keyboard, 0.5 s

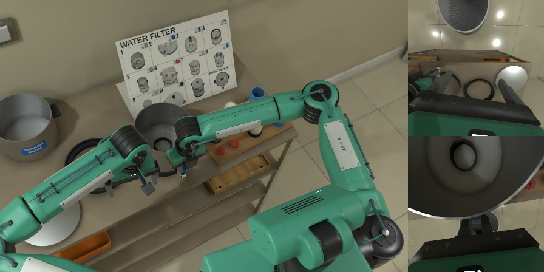R 63 1277 705, 0 100 1, 86 0 51, 21. L -81 1117 554, 0 100 0, -93 0 -36, 110. Base. Camera 1374, 8 84 54, 100 -10 0

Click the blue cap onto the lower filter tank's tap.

R> a2 r3 w2 x20
